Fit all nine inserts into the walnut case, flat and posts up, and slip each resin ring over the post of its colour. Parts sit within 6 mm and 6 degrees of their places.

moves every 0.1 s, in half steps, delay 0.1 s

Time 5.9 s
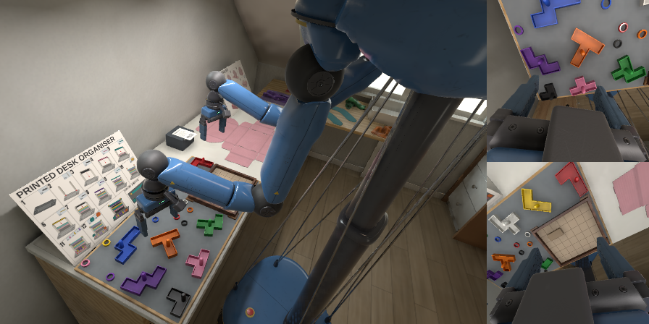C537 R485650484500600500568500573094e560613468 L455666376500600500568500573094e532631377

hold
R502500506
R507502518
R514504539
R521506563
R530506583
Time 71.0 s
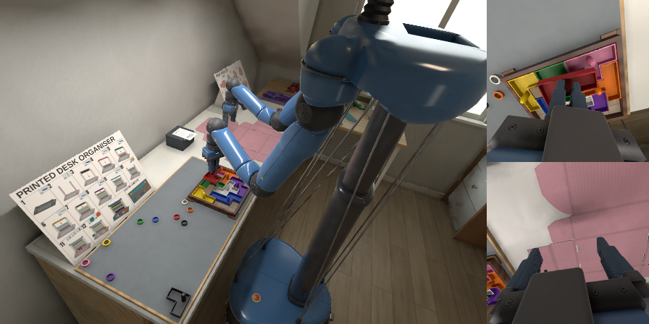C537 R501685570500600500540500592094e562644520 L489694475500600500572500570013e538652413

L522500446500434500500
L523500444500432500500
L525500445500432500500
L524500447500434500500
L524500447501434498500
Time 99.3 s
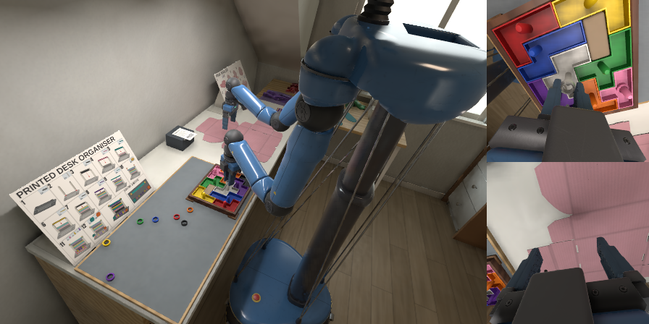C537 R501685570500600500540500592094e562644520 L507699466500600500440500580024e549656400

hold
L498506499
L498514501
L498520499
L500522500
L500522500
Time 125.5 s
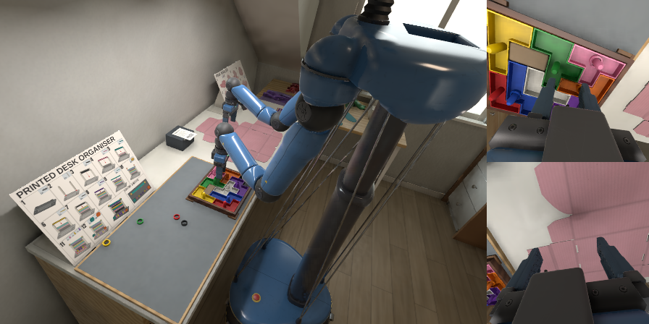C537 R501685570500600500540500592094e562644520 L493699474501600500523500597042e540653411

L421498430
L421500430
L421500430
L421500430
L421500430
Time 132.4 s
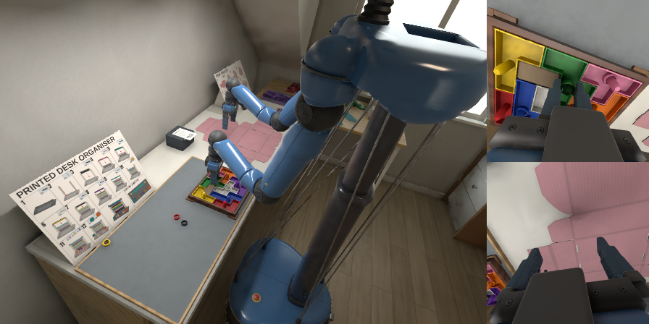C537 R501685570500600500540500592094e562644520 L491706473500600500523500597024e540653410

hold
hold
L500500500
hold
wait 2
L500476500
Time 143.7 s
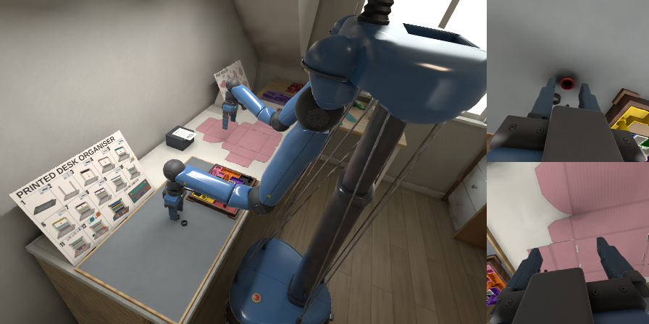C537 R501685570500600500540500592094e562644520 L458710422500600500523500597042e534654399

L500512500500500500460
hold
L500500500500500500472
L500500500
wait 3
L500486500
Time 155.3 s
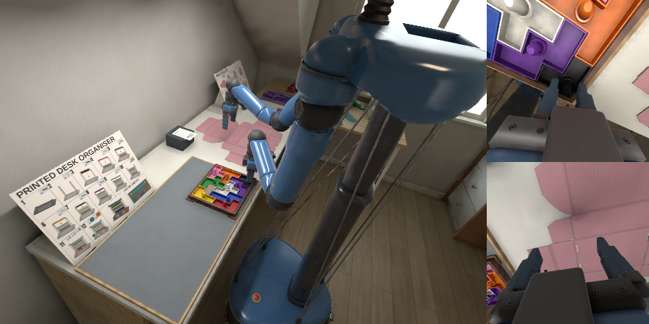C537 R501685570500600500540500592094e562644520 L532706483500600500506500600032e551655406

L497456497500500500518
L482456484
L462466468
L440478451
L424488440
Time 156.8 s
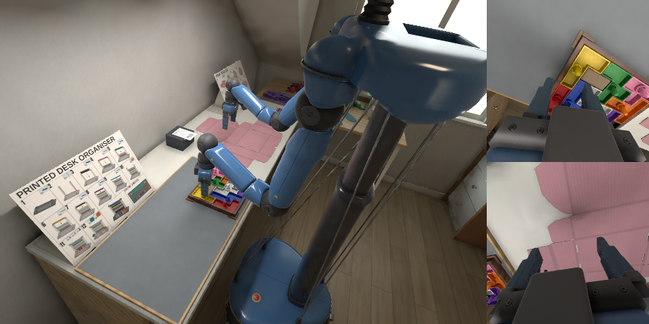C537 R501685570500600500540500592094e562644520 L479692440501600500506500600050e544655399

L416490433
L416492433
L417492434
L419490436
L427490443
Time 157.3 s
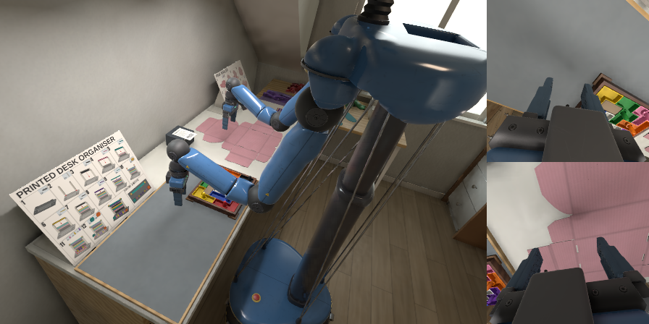C537 R501685570500600500540500592094e562644520 L457689422501600500506500600050e530653400

L441492453
L458494467
L475496480
L486498490
L493498494
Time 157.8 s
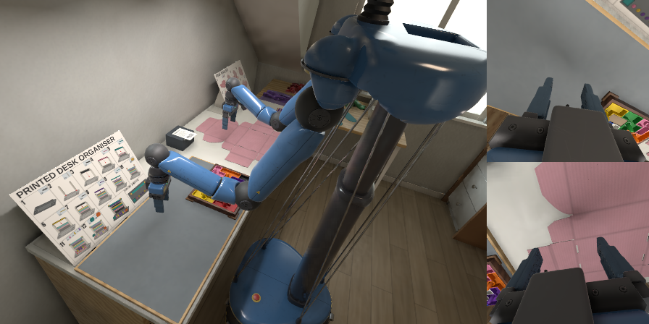C537 R501685570500600500540500592094e562644520 L446688414500600500506500600050e522650399

hold
L500500500
hold
hold
hold
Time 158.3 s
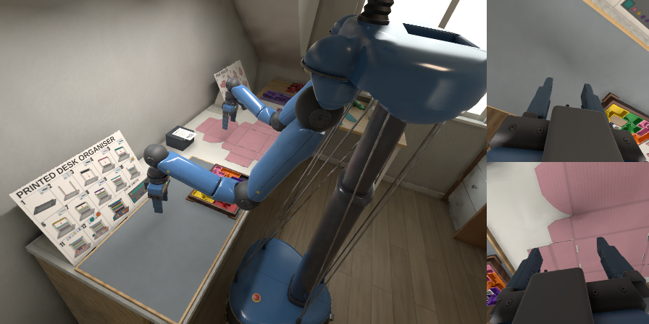C537 R501685570500600500540500592094e562644520 L446688414500600500506500600050e522650399

hold
hold
hold
hold
hold
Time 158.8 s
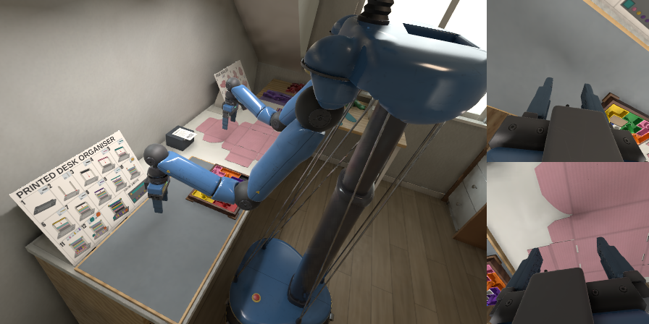C537 R501685570500600500540500592094e562644520 L446688414500600500506500600050e522650399

done
